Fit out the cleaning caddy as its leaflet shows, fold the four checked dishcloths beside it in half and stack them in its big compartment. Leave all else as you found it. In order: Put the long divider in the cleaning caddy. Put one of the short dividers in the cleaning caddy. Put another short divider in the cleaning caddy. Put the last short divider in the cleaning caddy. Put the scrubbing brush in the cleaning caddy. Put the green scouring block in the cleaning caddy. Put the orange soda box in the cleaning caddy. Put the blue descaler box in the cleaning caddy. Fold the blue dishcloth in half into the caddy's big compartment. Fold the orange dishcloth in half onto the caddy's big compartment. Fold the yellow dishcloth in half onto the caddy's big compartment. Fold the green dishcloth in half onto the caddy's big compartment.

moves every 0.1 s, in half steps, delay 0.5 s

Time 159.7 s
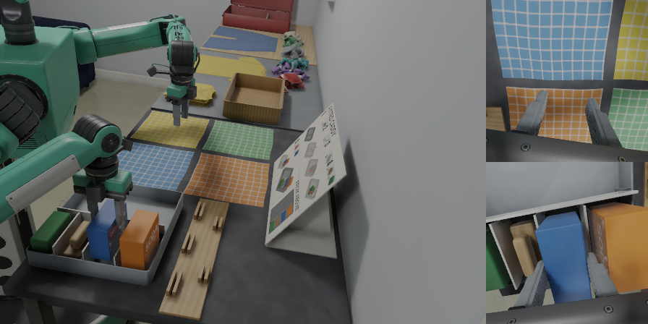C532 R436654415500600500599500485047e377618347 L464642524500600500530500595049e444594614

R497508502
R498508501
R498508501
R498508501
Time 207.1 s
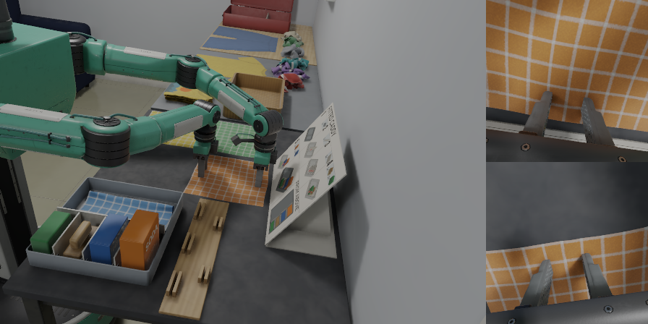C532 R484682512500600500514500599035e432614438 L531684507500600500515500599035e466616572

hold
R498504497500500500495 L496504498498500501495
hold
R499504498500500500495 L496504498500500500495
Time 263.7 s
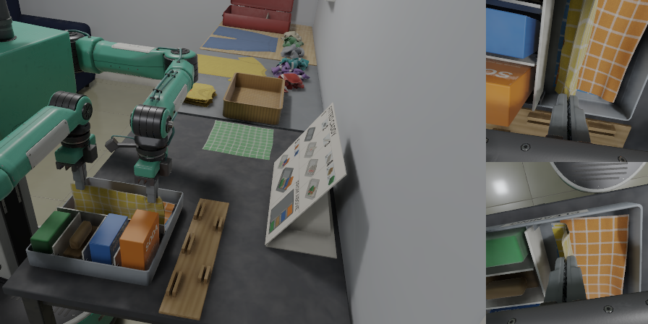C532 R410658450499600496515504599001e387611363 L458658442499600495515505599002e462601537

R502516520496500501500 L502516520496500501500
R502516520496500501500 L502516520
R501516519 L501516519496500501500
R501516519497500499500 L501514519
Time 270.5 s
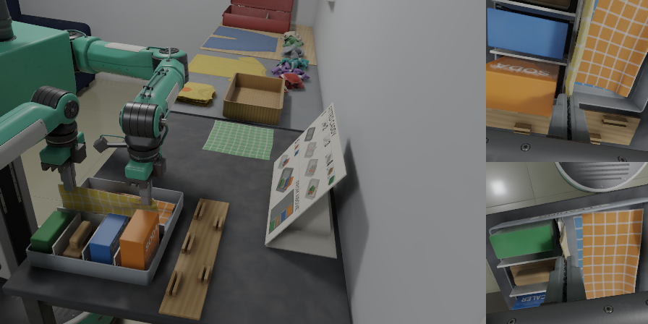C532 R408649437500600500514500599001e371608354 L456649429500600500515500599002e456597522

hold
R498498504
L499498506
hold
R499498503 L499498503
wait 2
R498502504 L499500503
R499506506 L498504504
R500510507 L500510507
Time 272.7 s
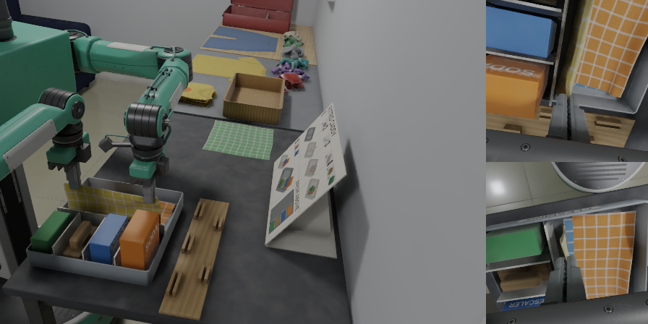C532 R409652442500600500515500599001e378609358 L457652435500600500515500599002e459597528

hold
L499498503
hold
hold
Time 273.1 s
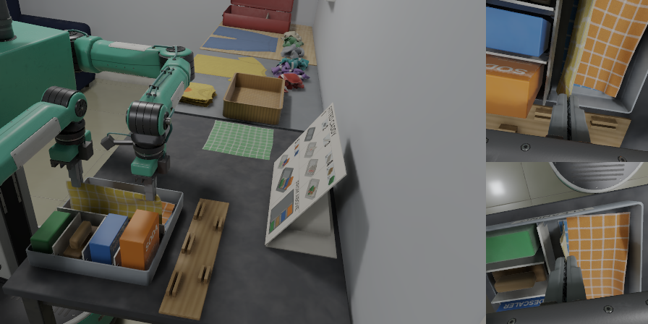C532 R409652444500600500515500599001e380609359 L457652437500600500515500599002e459597530

hold
hold
hold
hold
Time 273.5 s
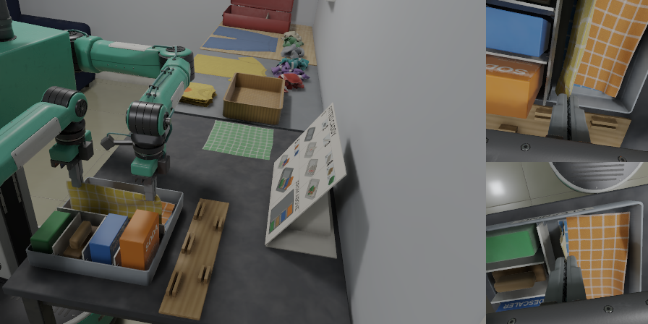C532 R409652444500600500515500599001e380609359 L457652437500600500515500599002e459597530

hold
hold
R499502506 L499502506
R500506510 L500506510498500501500
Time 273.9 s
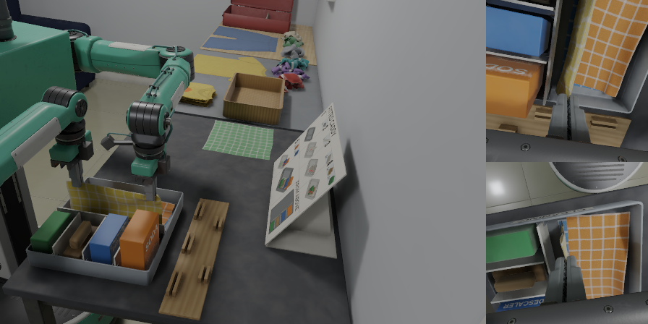C532 R409652444500600500514500599001e380609359 L457652437500600500515500599002e459597530

R499510516497500499500 L500510517496500501500
R501514519494500499500 L501514519496500501500
R501516519 L502516520496500501500
R501516519496500501500 L502516520496500501500
R498516518e523502516 L501514519
R499516520496500501500 L501516519496500501500
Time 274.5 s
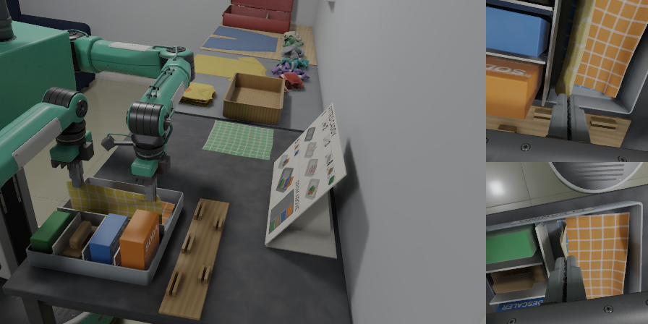C532 R409653446500600499514501599001e382610360 L457654439500600499515501599002e460598532

R501516519 L501516519
R502514520497500499500 L502514520497500499500
R501516519496500501500 L502516520497500499500
R501516519 L501516519496500501500e506508520
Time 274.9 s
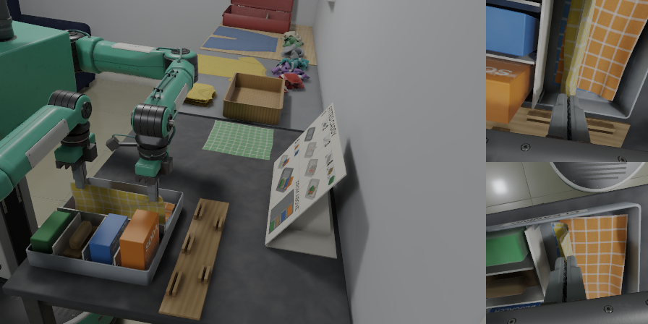C532 R410657450499600496515504599001e388611363 L458658442499600496515504599002e462601537

R500516522497500499500 L501516519496500501500
R500516522497500499500 L502516520496500501500
R502518520496500501500 L502518520
R501516519 L504514519496500501500
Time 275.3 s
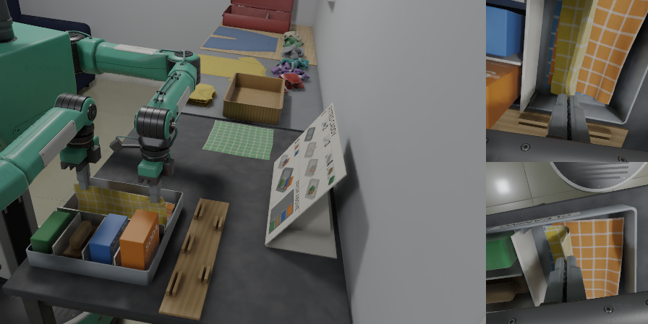C532 R410661453499600493515507599001e393613367 L459662446499600494515506599002e464604542

R499516520497500502500 L501516519
R499514520496500501500 L499516520497500499500
R502514520 L502514520497500499500
R502514520497500499500 L502514520496500501500
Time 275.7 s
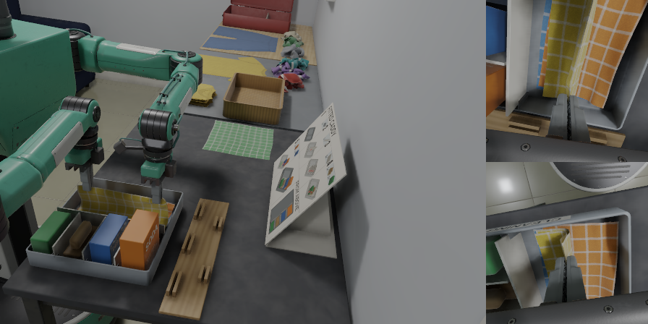C532 R411665457499600491515509599001e399614372 L459666450499600491515509598002e465606547

R499514520496500501500 L502514520
R499516520 L501514519496500501500
R502516520497500499500 L502514520
R502516520496500501500 L502514520496500501500
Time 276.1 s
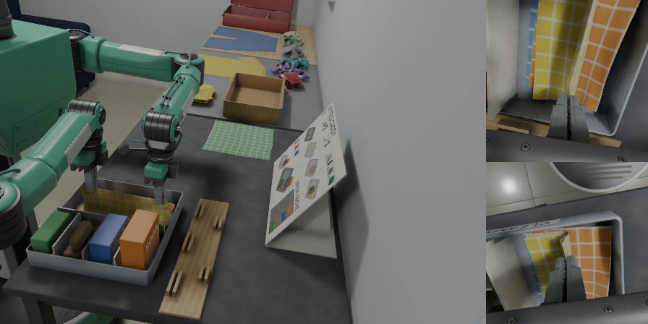C532 R411668461498599489515512598001e403616376 L460669454499599489515511598002e466609553

R499514520 L501514519
R499514520498500501500 L501514519497500499500
R500510514498500501500e513500515 L500512514497500499500
R501508512497500499500e515488514 L501508512e500504514
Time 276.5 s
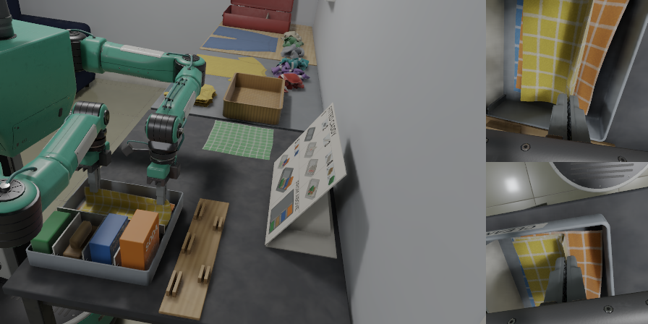C532 R412672465498599486515514598001e408619382 L460673458498599486515514598002e467611558

L500502507498500501500e501496504
L499498503e500498500
hold
hold
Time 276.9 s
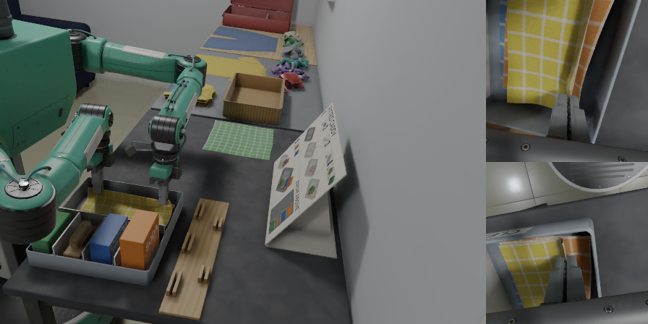C532 R412675469497599484515516598001e411620386 L461676462498599484515516598002e467614563

hold
hold
hold
L497498499
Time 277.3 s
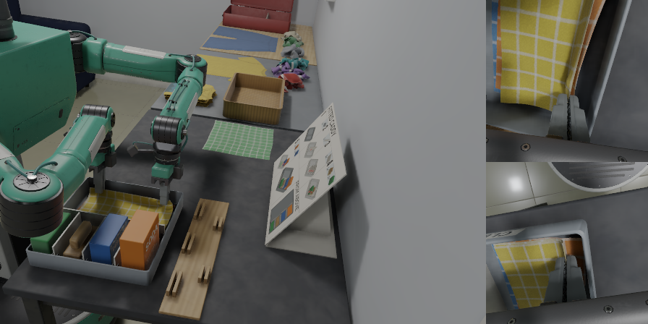C532 R413676469498599483515517597001e413619387 L461677463497599483515517597002e467614564

R497500499
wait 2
R498498501
hold
R498498501500500500510 L500500500500500500510
R498498501500500500506 L498500501500500500505
L497498499499500498508
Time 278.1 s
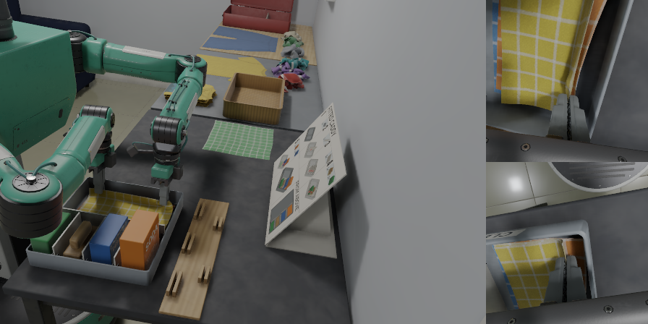C532 R413676469498599483515517597001e412619387 L461677462497599483515517597002e467614564

hold
R500498500500500500504 L498498501500500500500
hold
R498500501500500500507 L498498501500500500504
hold
R498498501
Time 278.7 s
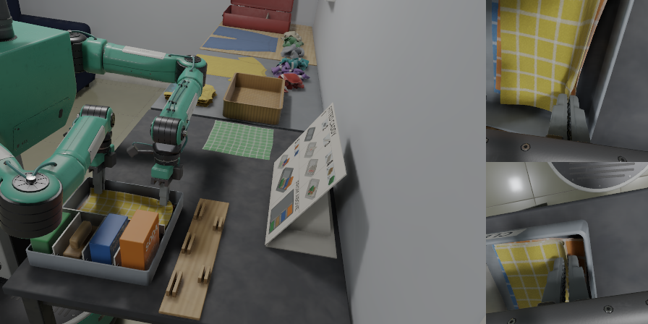C532 R413676469498599483515517597005e412619387 L461677462498598483515517597002e467614564

hold
hold
hold
hold
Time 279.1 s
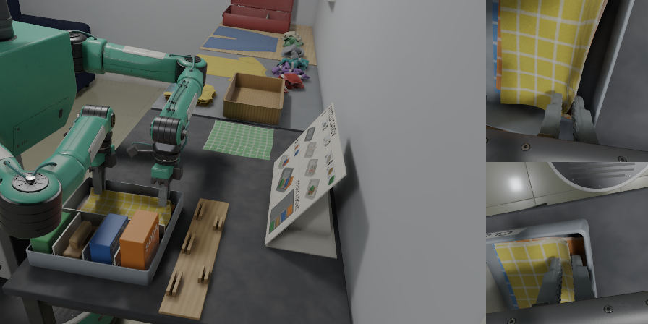C532 R413676469497599483515517598013e412619387 L461677462497599483515517597014e467614564

hold
R498502501 L498500501
R498506501 L500502500
R498508501 L503504501
R498506501 L503502501
L503500501
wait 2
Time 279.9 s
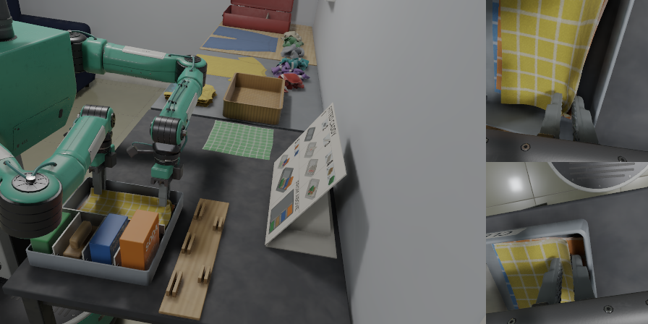C532 R413677469497599483515517598013e412619387 L461677462497599483515517597014e467614564

hold
R498500501500500500496 L498498501500500500496
hold
hold
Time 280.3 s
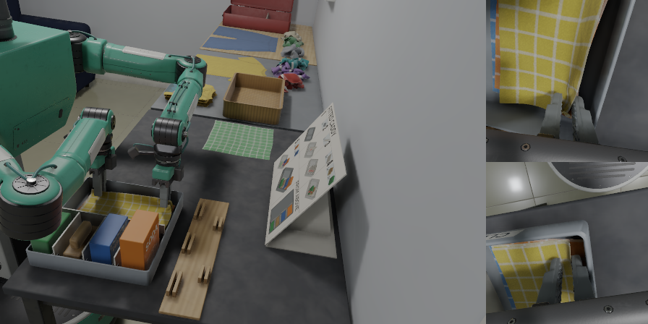C532 R413678469497599483515517598013e412620387 L462678462497599483515517597014e467614564

R498498501
L498498501500500500497
hold
R498498501500500500503 L498498501500500500504
